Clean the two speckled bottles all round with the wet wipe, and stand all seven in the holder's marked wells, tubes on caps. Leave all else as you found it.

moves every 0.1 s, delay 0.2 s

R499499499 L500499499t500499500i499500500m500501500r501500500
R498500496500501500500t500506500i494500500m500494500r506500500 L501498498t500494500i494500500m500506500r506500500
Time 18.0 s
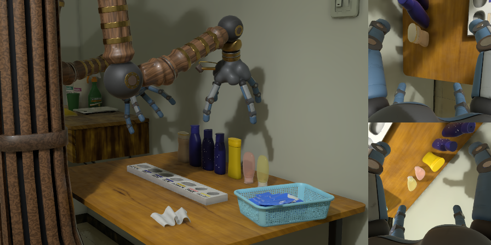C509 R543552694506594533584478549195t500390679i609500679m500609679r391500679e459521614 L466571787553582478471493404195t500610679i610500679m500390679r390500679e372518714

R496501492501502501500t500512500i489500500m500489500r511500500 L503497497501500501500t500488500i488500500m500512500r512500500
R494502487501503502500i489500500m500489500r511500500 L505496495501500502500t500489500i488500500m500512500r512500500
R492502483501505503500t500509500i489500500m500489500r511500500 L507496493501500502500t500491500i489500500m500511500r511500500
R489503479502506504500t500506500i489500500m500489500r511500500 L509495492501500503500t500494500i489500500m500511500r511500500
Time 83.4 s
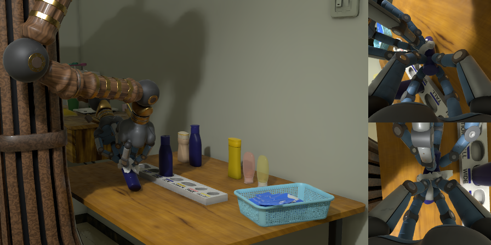C509 R455596676472584547591539484000t500491681i513503682m502510680r488497680e406506573 L447594693538562432408517465024t500521678i519498678m497477678r475501679e334494752

R508521490508501504500t500532478r540503469 L502501499502503497500
R497504506498501498500 L501502500504507493500m497535476r536503476
R487487522487500492500 L501503501504506493500
R481473535482500489500 L501502499503505494500
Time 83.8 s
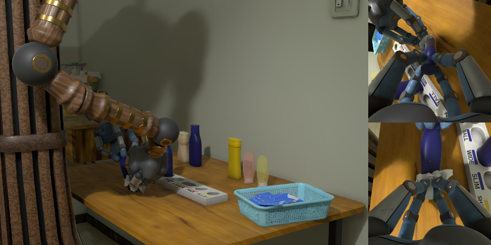C509 R462606664463567565585553494000t500490681i513503682m502509680r489496680e411508572 L447593692538562432408516464024t500521678i521500680m502477678r478498678e333494751

R480466541482500489500 L501502497502504495500
R483469539484501490500 L501501496502503496500
R491482524490501493500 L502500496504505494500e502499504
R499498505499501499500 L502500495504507492500e503499506
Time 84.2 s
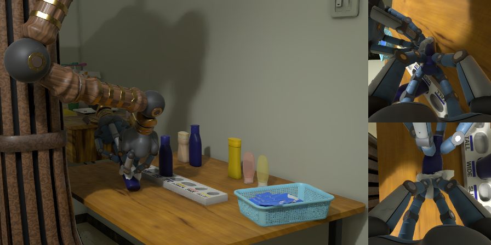C509 R455597675472584547591539484000t500491681i513503682m502510680r489497680e406506572 L447594693538562431407528474024t500521678i521499679m500477678r477499679e334494753

R508518484509500505500 L502501496504505494500m502535477r538499474
R516533468516500509500 L501500496503504496500
R520539463519501511500 L501499495502504496500
R521539466519501511500 L502499496502503495500
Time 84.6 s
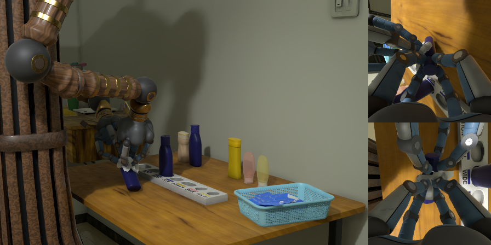C509 R454595679474586544592536483000t500491681i513503682m502510680r489497680e406506573 L447594694538563432409538484024t500521678i519498678m496477678r475501680e335493755

R516526480512501506500 L501500497503505494500
R509511496 L501502499504507492500
R507501504t500529481i460497471m498465474r536504474 L501502500509515484500
R510496507498501498500t500525484i465497476m499470479r531504479 L501502500514523475500e507498517
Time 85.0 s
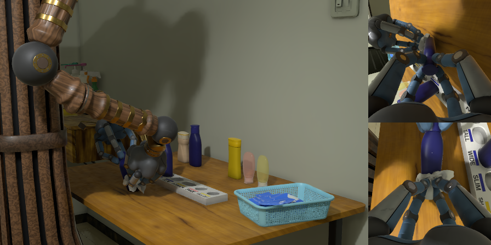C509 R461607665463567564585553494000t500490681i513503682m502509680r489496680e412508572 L447594692538562432411546493024t500521678i520497679m497477678r476501679e335493757

R507495505t500524485i466497478m499471480 L501501499511518480500
Rt500525484i465497476m499469478r532504478 L500500499505507492500
Rt500521487i470497481m499475483r527504483 L499500499
Rt500518490i475497485m499479487r522504487
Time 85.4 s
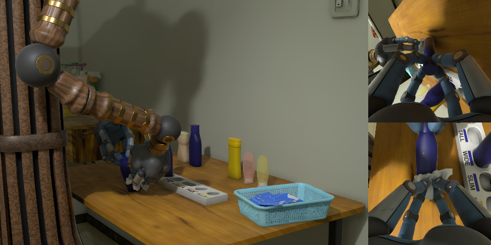C509 R464606667464569563585552492000t500490681i513503682m501510680r489496680e412509572 L447594693538562432430568522024t500521678i519497679m497477678r476501679e337492762

L500500499500500500500
hold
L500501500503505495500
L500500500510516482500
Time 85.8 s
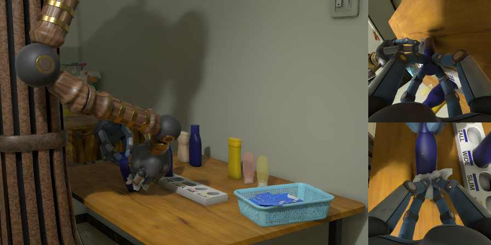C509 R464606667464569563585551492000t500490681i513503682m501510680r488497681e412509572 L447594693538562432431568524024t500521678i519497679m497477678r476501679e337492762

R500502499501500500500 L500500501515523475500
R500505499502500500500t500521488i472497482m499475484r526503484 L500500501513520479500e507496515
R498501504498500499500t500523486i468497479m499472481r530504481 L501500500508512487500i464506475m507535477r538495475
R490487519490500494500t500526483i464497475m499468477r533504477 L501501499502504496500
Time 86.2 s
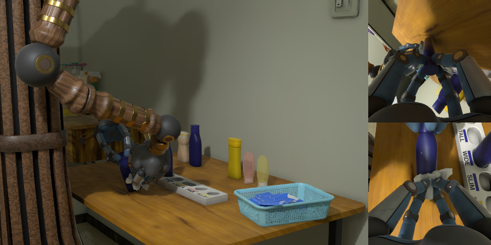C509 R464606667464568563585552493000t500490681i513503682m501510680r488496681e412509572 L447594693538562432455577545024t500521678i519496678m495477678r475503679e338491765

R481474532484500490500t500529480i460497470m499464473r537503472 L500501499499498502500i466508476m511535477r539492474
R476468538481500489500t500531478i457497467m499461469r541503469 L500500498497495505500
R476470535482500490500t500531478i457496467m499460469 L501500497496494506500
R484482522490500493500 L502499497497494506500
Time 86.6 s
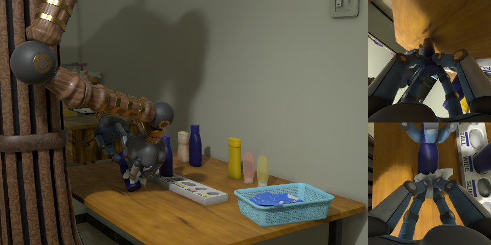C509 R460600673469579553589544487000t500491681i513504682m501510680r488497680e409507571 L446594694538563432466578553024t500521678i518496678m493477678r475504680e339490768

R495497506498500498500r541503468 L503499497497495505500t500475484i464506475m508533478r539493474
R508513487507499505500 L502500497498496504500
R517524475512499508500 L502499497498497504500i463501474m502534477r538499474
R513520480509500506500 L502499497498497503500
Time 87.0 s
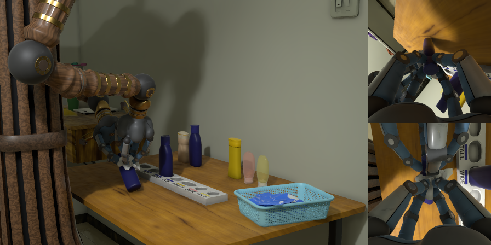C509 R454592682478589540593531480000t500491681i513504681m501510680r488497680e408507573 L446594694538562432456577545024t500522678i519499679m498478678r476501679e339491766

R503507495502501501500 L502499497499497503500
R490491513493500496500 L501500498499497503500
R481479524488500493500 L501500498498497503500
R485484519491500495500 L501500498498497503500
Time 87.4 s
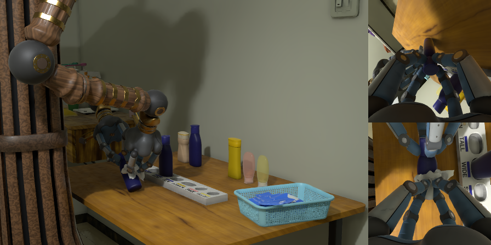C509 R459598675472582550590540484000t500491681i513504681m501510680r488497680e409507571 L447594693538563432450576542024t500521678i519498679m496478678r475503679e338491765

R496497505
R510515486507499504500 L501499498501501499500
R520529471515499509500 L501499498502503496500
R522536464519500512500 L502499498503504495500
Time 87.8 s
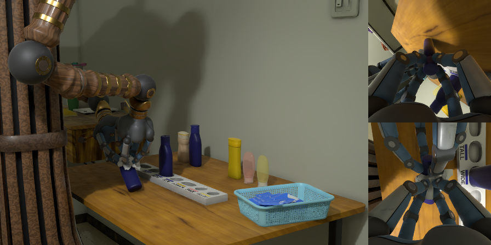C509 R454593682478589540593532480000t500491681i513504681m501510680r488497680e408507574 L446595693538562432446575538024t500521678i519498679m496478678r475503679e338491764

R520536465520500512500 L501499498503504495500
R514526477514501507500 L501499498500500500500
R506514492 L500500499496494507500
R495497510494500497500 L500501499495492508500
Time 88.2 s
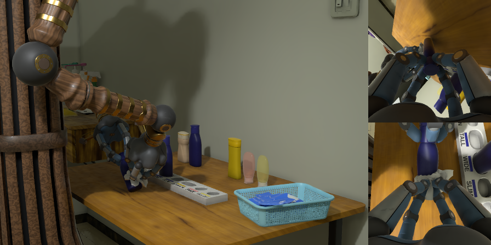C509 R463604669465571561586550492000t500491681i513503682m501510680r489496680e412508572 L447594693538563432453577544024t500521678i518496678m493478677r475504679e338491765

R484481525485500492500 L500501499496494507500
R477470534481500489500 L500500498496495506500
R474466536481500489500 L500500498497496505500e502501500
R479472529485500491500 L501500497497496505500
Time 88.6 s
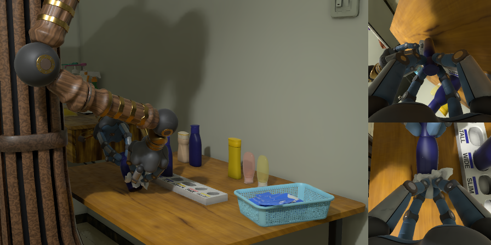C509 R462603671467576557588547488000t500491681i513503681m501510680r489497680e411508571 L447594693538563432442573535024t500521678i518496678m493478677r475504679e337491763

R489486514493500495500 L502500497496494507500
R502504496502500501500 L501500498496494507500
R514521479511500507500t500530479i459496469m499463471r539503471 L501499498499498502500
R521532468517500511500t500531478i457496467m499461469r540503469 L501499498501501498500
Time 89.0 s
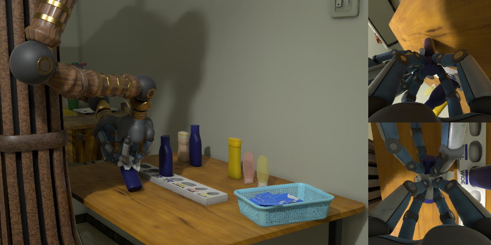C509 R454593682478590539593531480000t500491681i513504681m501510680r489497680e409507573 L447595693538562432433569526024t500521678i518496678m494478677r475504679e337492762

R522537466520500511500 L501499498502503496500
R518531473517500509500t500530480i459497470m499463472r538503472 L501499499501503497500
R503507496502500501500t500530479i458497468m499462471r539504470e506502497 L501499499499500501500
R492490515492500495500t500531479m499461470r540504470e497497494 L500500499497496504500
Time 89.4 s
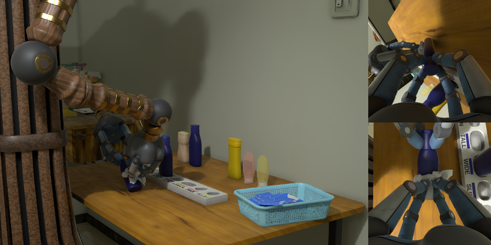C509 R461603671467575557588547489000t500491681i513503681m501510680r489496680e412508571 L447595693539563432433570526024t500521678i518496678m493478677r475504679e337491762

R497502504500500499500t500532478i457497467m499461469r541503469 L500500499496494507500
R507519485510500505500 L500500498495493508500
R506518484509501505500 L502500497495492508500
R499507497501501501500 L502500498496493508500
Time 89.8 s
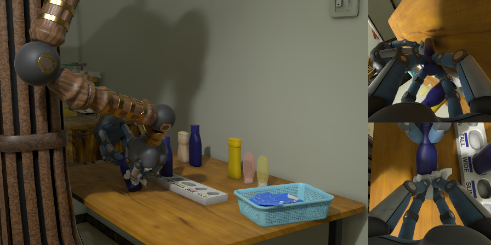C509 R462604670466574559587548490000t500491681i513503682m501510680r489497680e413508570 L447594693538563432428566521024t500521678i518496678m494478677r475504679e337492761

R488490515491500495500 L501501498496495506500
R479475529483499491500r540503469 L500501498497496504500
R475467536481499489500 L500501498498497503500
R476466535482500489500 L501500497498498502500
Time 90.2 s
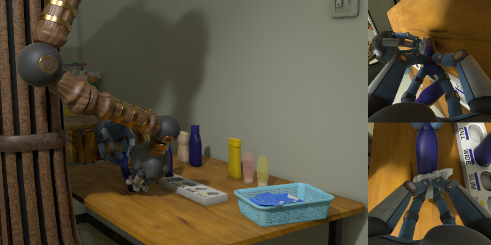C509 R462606668466572560587549490000t500491681i513504681m501510680r489497680e413508569 L447594693538563432420559510024t500521678i519497678m495478678r475503679e336492759

R485476524488501492500 L502500497498498503500t500476485i464502474m503534477r539499475
L502500497498497503500
R506511489506500504500t500530479i458496468m499462470r539503470 L501500498499498502500i464503474m505534477r539497474
R515528473515499509500m499462471
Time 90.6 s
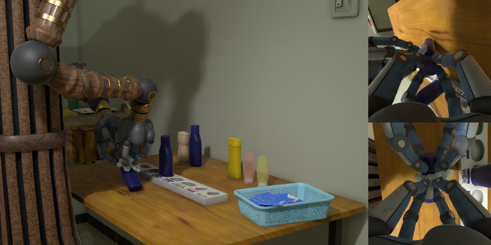C509 R454593681478589539593532480000t500491681i513504681m501510680r489497680e410507571 L447594693538562432417556505024t500521678i518497678m495478678r475503679e336493758

R518528468516500509500t500531478i457496467m499461469r541503469
R515511475511501505500
R513494479506501503500 L501499499
R515483476503500502500t500530480i459497469m499463472r539503471 L500499500
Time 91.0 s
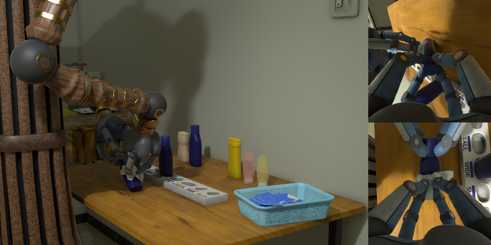C509 R458600673470580552589543486000t500491681i513503681m501510680r488497680e411506568 L447594693538562432416555503024t500521678i518497678m495478677r475503679e335493758

R516477471503500502500t500526484i465497476m499469478r533503478 L500498500
R518474468503500502500t500528481i461497472m499465474r536503474 L500498500
R519474466503500502500t500530479i458497468m499462471r539503470e499493488 L500498500
R518476468503500502500t500532478i456497466m499461469r541503468e501495488 L500498500
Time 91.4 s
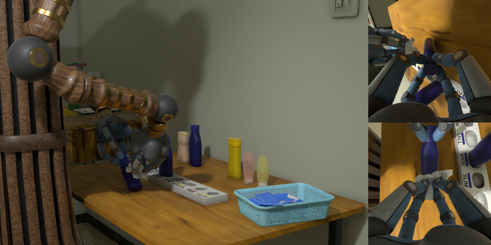C509 R465594662467574558587547489000t500491681i513503682m501510680r488497680e410504564 L447594692538562432416555503024t500521678i518497679m495478678r475503679e335493758

R515481476503500501500e501497493
R507491489
hold
Rt500530479i459496469m499463471r539503471
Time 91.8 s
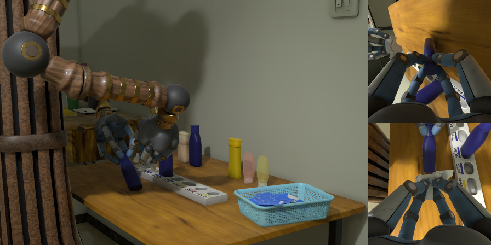C509 R472583649466571562586550491000t500491681i513504681m501510680r488497680e409502560 L447593692538563432416554503024t500521678i518497679m495478678r475503679e335492758

R500500500t500524485i466496477m499470479r531503479
Rt500518490i475496485m499478487r523503487
Rm499479487r522503487
hold
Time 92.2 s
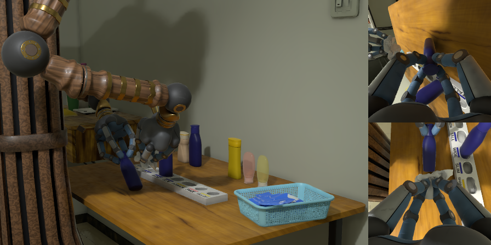C509 R472583649466571562586550491000t500491681i513503682m501510680r488497680e409502560 L447593693538563432416554503024t500521678i518497679m495478678r475503679e335492758

Rr523503486
hold
R498506505 L501500500503506494500
R493520515501500501500 L503500502511518480500e508498516
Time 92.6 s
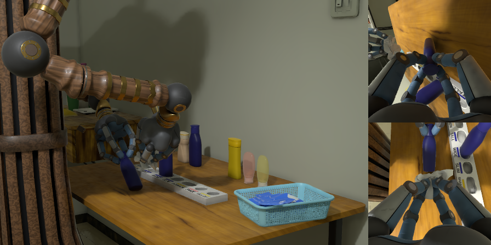C509 R472583649466571562586550491000t500491682i513504682m501510680r488497681e409502560 L447593693538563432416554503024t500521678i518497679m495478678r475503679e335492758

R488531524 L503501504516527471500
R486536529501500501500t500519488i473496483m499477485r525503484 L502501503517528470500
R486536529t500522486i469496480m499473482r529503481 L501500501517527470500
R486534526501500500500t500525484i466496477m499469479r532503478 L500500500516526470500e509495518
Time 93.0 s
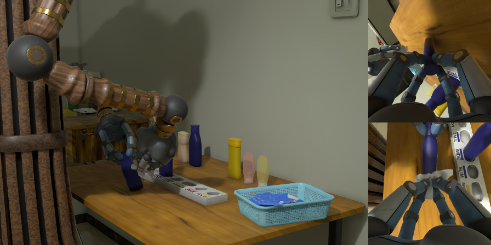C509 R468593657465570563586551492000t500491682i513504682m501510680r488497681e411504563 L448594693538563432443574536024t500521678i518497679m495478678r475503679e338492764

R485520525497500498500t500527482i462497473m499466475r535503475 L500500500512520477500
R485494529488500493500t500529480i459497470m499463472r538503472 L500500499505508491500
R485480528485500491500t500532478i456497466m499461469r541503468 L500500497499498502500
R490487518r541503468 L501501496496494507500i466506476m508533478r539494474
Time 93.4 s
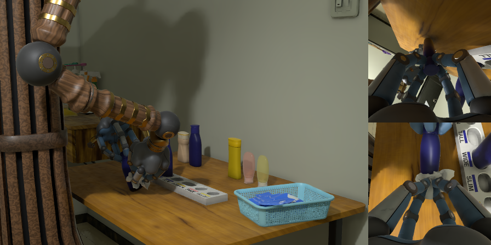C509 R463604668466573560587549490000t500491681i513504682m501510680r488497681e414508569 L448594694538562432488577563024t500521678i518495678m493478677r475505679e342490771

R497503501501500501500 L502501496495493508500
R506520483510499507500 L503500496496494507500
R511525472514499509500 L503499495497495506500
R508509479508500505500 L502500496497494506500
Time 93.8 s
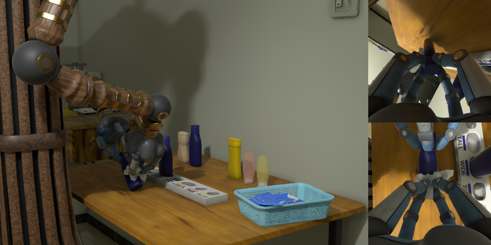C509 R461600674469578555589544487000t500491681i513504681m501510680r488497680e412507569 L447594695538562432476578558024t500522678i518497678m494478677r475504679e341490770

R505488488501500500500 L500501497496494506500
R509476485i457496467r540503469e496493488 L500500498496494507500
R512472477499500500500t500525484i464496476m499468478r533503478 L500498500496494507500
R515470473t500527482i462496473m499466475r536503475 L500498500496494507500
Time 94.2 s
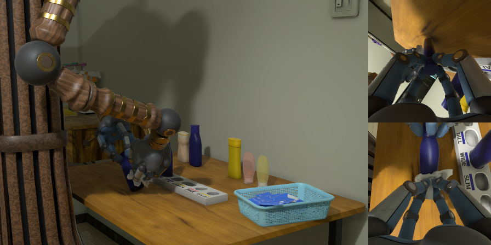C509 R465601665465570562586550492000t500491681i513504681m501510680r488497680e413507568 L448594694538562432465578551024t500521678i518497678m495478677r475503679e340491768

R516469472t500530480i458496469m499462471r539503471 L500498499497494507500
R516470474t500532478i456496466m499460469r541503468 L500498499497494506500
R513475478 L500499500497495505500
R507486487 L500499500498497503500
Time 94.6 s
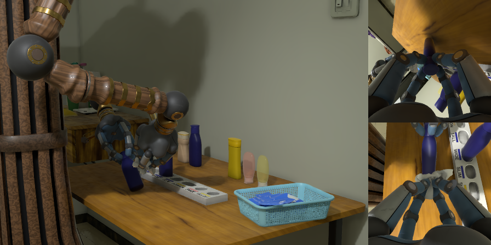C509 R471587654466571562586550491000t500491681i513504682m501510680r488497681e411504562 L448593693538563432452576543024t500521678i519497679m495478678r475503679e339491766

hold
Rt500531478i457496467m499461469r540503469
Rt500525484i465496476m499468478r533503478
R501500498t500519488i473496483m499477485r525503484 L500498500499499501500
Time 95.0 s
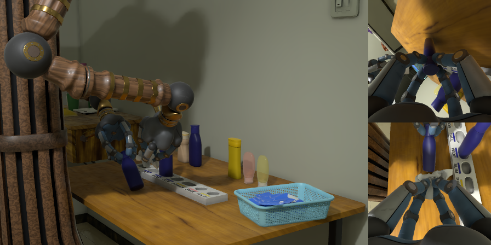C509 R474582650465571562586550491000t500491681i513504682m501510680r488497680e410502560 L448593694538563432447575540024t500521678i519497679m495478678r475503679e338491765

R503501493499501500500t500518490i475496485m499479487r523503487 L500493500497495505500i464504474
R505502487498503499500 L501488500494491510500
R507503480497504499500 L504484498493486517500
R509504475496504499500r523503486 L507482496493482521500
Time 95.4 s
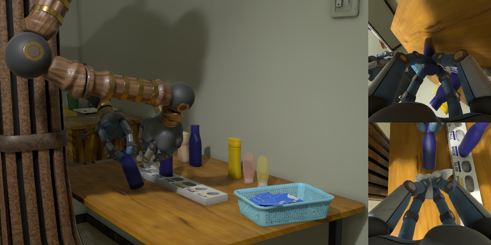C509 R475583648466571561586550490000t500490681i513503682m501510680r488497681e410502560 L448591694538563432441573534024t500521678i519497678m495478678r475503679e338491764

R509505473496505499500e495494494 L512485494496482521500
R510505473496506499500e494494494 L516490492499483521500
R511505472495506498500 L519492491500483521500
R512505469495506498500 L520492491501480522500
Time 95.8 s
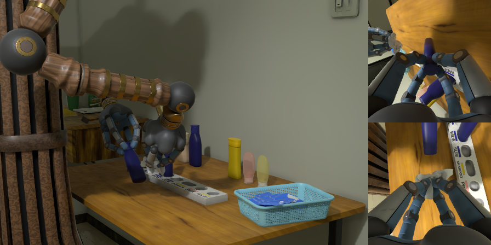C509 R479585637471575559586548481000t500491682i513504682m501510680r488497681e408500558 L452585692535569437416553511024t500521678i519497678m495478678r475503679e335492758

R512506467495506498500 L522491491502478523500
R513507465494507498500 L524490490503475523500
R515507463494508498500 L525489489504473524500
R515510463495508498500t500519488i473496483m499477485r525503484 L526489489504471523500
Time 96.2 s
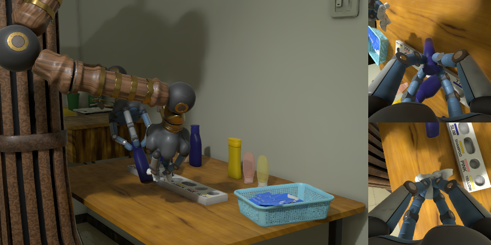C509 R484587623479580556585543469000t500491682i513504682m501510680r488497681e405498557 L461582689528581449404522482024t500521678i519497678m495478677r475503679e340501743

R513514465495508498500t500518489i475496485m499478487r523503486e498498498 L526490489505470522500
R511522471495506498500 L526490489507470521500
R509529477496505498500 L527490490508469519500
R505530486t500521488i471496482m499475484r527503483 L531492496510469517500
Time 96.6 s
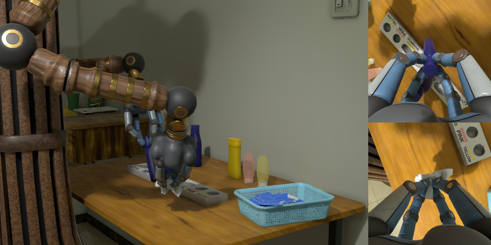C509 R491593606488585552581538456000t500490681i513504682m501510680r488497681e403497557 L471578685517592465419493441024t500521678i519497678m495478677r475503679e354512728

R502527494498502499500t500524486i468496479m499471481r530503480 L535493503512470516500
R501522498t500526483i464496475m499468477r534503476 L535495510512475513500
R500517500t500528481i461496472m499465474r537503473 L532497514511481510500
R499513501r536503474 L524501513509487507500
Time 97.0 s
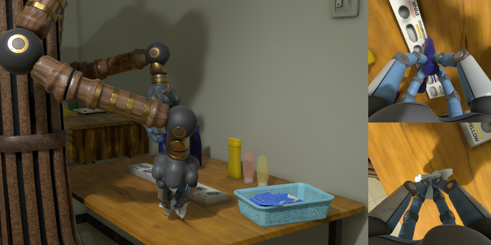C509 R493606601491586550580536452000t500491681i513504682m501510680r488497681e406500559 L485575685504599487457490410024t500521678i519497678m495478677r475503679e379520719

R498511501t500522486i470496480m499473482r528503481 L515504509506492504500
R498506501t500518490i475496485m499479487r523503486 L507504504503496501500
hold
hold
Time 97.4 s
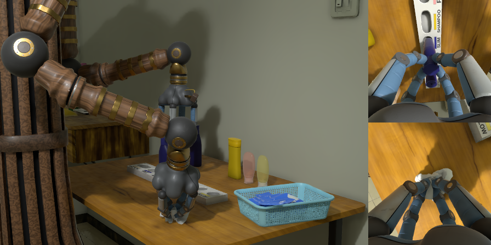C509 R493612601491586549580536452000t500491681i513504682m501510680r488497681e408502561 L495576690496600498475498403024t500521678i519497678m495478677r475503679e397522716

hold
L499499501500500500500
hold
R499499501
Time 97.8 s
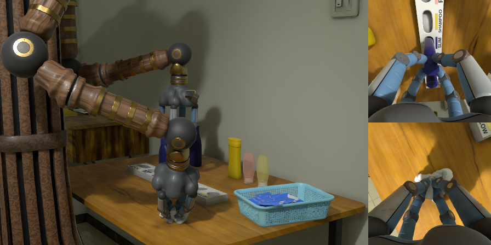C509 R493612601491587549580536452000t500491682i513504682m501510680r488497681e408502561 L495576690496600499475498403024t500521678i519497678m495478677r475503679e398522716

hold
hold
Ri475496485r523503486 L499500500
Rt500508493i485496490m499489491r513503491 L499502500
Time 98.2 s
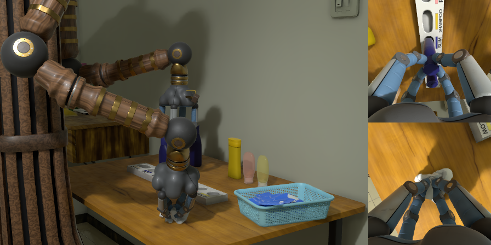C509 R493612601491587549580536452000t500491682i513504682m501510680r488497681e408502561 L495576690496600499475498403024t500521678i519497678m495478677r475503679e398522716

Rt500488498i507496496m499510497r492503497 L499504500
Rt500473498i524496497m500526499r475503498 L499505501500499501500
Rt500471500i528497498m500530500r472503499 L499505501
Rt500477499m500526501 L499505501500500500500
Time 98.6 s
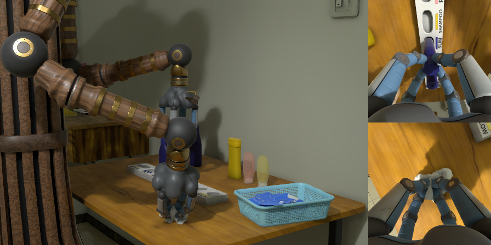C509 R493612601491587549580536452006t500487679i514502679m500513677r485498678e408502561 L495577690496600499476498403024t500521678i519497678m495478677r475503679e398522716

Rt500491499i512500501m500513501r489500501 L499505500
Rm499509501r493501501 L499505500
Ri500500501m499507502 L499505500
Rt500501500r494501502 L499505501
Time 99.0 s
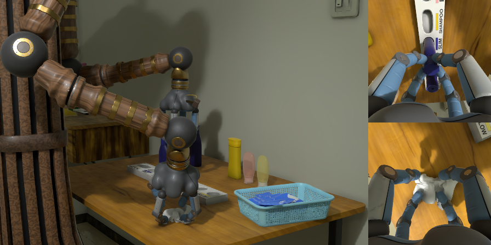C509 R493611601491587549580536452058t500460679i540500679m501537677r463499678e408502561 L495580690495600499476498403024t500521678i519497678m495478677r475503679e398522716

Ri499500500m499507503 L499505501
Rr494501502 L499504501
R499499500m499507503r494501502 L499499501
Rr494501502 L499499500
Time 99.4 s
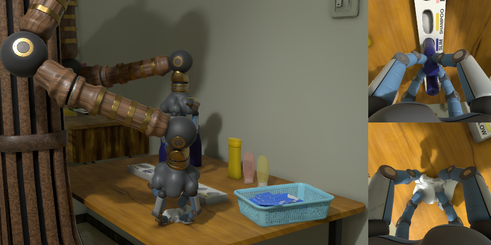C509 R493611601491587549580535452058t500460679i540500679m501539677r462499678e408502561 L495582690495600499476498403024t500521678i518497678m495478677r475503679e398522716

Rm498506503r495501502
hold
Rr497501502
hold
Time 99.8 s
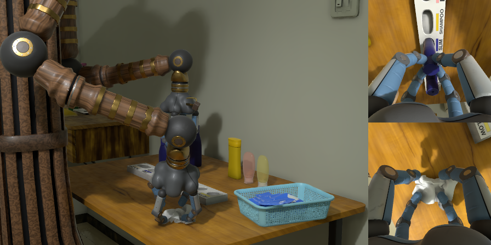C509 R493611601491587549580535451060t500461679i540500679m500540679r459500679e407502561 L495582690495600499476498403024t500521678i519497678m495478677r475503679e398522716

Rt500499500i501500500m499506502r497502501 Lt500477486i466503476m504532479r537497476
R499495501t500493500i506500500m499513501r490502501 L499500501t500488494i482501490m502517491r519498490
R499485501t500488501i512500500m499520501r483502501 Lt500501500i499500500m500501500r501500500
R502473507t500489500m500515499r489500499 Li501500500m500499500r499500500
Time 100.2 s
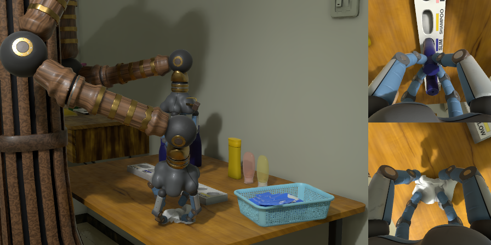C509 R493610601491587549580535451061t500460679i540500679m500541680r458500680e407502561 L495582690495600499476498403024t500521678i519497679m495478677r475503679e398522716

R507463517501498500500m501503499r496499499 Lt500502500i501500500m500499500r499500500
R513464530501497501500m501496499r502499499 L499496501t500501499i502500499m501498499r499500499
R519471542502496501500 L499489501t500503499i503500499m501497499r498500499
R523476549503495501500e528516508 L500480503499500499500t500509500i513502499m503490500r492498499
